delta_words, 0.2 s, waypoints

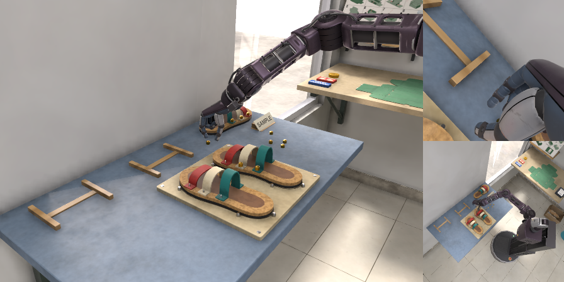R 8 457 970, -1 100 0, -89 -1 45, 11, tips 13 23 105, 13 57 106, 5 36 62, -8 34 55, -18 33 50. Base. Camera 513, 1 44 90, 100 -2 0

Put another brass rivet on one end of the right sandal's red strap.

R left 7 down 11 away 38 cw 9 open 1t500500500i500500500m500500501r500500501l500500500 B500500500
